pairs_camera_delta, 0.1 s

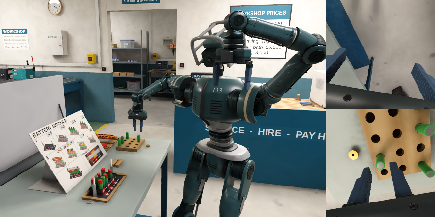R -161 134 1567, -1 97 24, -98 -6 21, 31. L 235 -84 849, -1 97 23, 68 18 -71, 110. Base. Camera 610, 1 -97 -23

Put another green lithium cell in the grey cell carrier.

R: position x=+1 y=+8 z=+10 rotation rx=+0.3 ry=+0.0 rz=-0.1 | L: position x=-1 y=+0 z=+0 | base forward=+0 left=+0 turn_left=+0.0
